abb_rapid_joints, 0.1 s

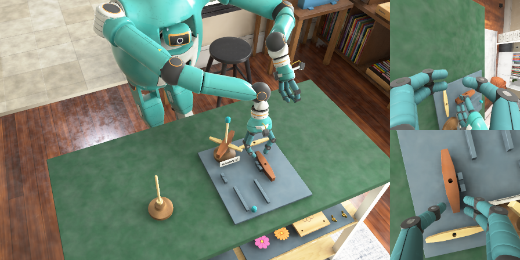R joints 92 11 -79 43 -114 75 -9, 630 3 841, 31 -14 -94, -43 -90 -1, 32, tips 0 -25 146, 12 24 147, -12 24 147. L joints 63 56 -45 108 -135 78 39, 588 205 945, 61 -3 -79, 73 -34 59, 24, tips 0 21 130, 12 -20 131, -12 -20 131. Torso joints 471. Base. Camera 1143 -679 1864, -54 40 -74, 60 80 0
T_ROB_R: MoveAbsJ [92.2,11.1,-78.8,43.4,-114.1,74.5,-9.2], vmax, fine, tool0;
T_ROB_R: g_MoveTo 32.3;
T_ROB_R: Set_thumb [0.0,-25.2,145.9];
T_ROB_R: Set_index [11.5,24.0,146.8];
T_ROB_R: Set_middle [-11.5,24.2,146.9];
T_ROB_L: MoveAbsJ [62.5,56.3,-45.3,108.3,-135.4,78.1,38.5], vmax, fine, tool0;
T_ROB_L: g_MoveTo 23.8;
T_ROB_L: Set_thumb [0.0,20.9,129.7];
T_ROB_L: Set_index [11.5,-20.0,130.8];
T_ROB_L: Set_middle [-11.5,-20.0,130.8];
Set_torso [471.5];
Set_base [0.0,0.0,0.0];

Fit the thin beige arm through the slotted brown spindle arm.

T_ROB_R: MoveAbsJ [91.6,10.2,-79.0,41.3,-114.2,73.3,-10.1], vmax, fine, tool0;
T_ROB_R: g_MoveTo 32.4;
T_ROB_R: Set_thumb [0.0,-25.3,145.8];
T_ROB_R: Set_index [11.5,24.2,146.8];
T_ROB_R: Set_middle [-11.5,24.3,146.8];
T_ROB_L: g_MoveTo 24.0;
T_ROB_L: Set_thumb [0.0,21.0,130.3];
T_ROB_L: Set_index [11.5,-20.0,131.3];
T_ROB_L: Set_middle [-11.5,-20.0,131.3];
Set_base [0.0,-0.2,0.0];
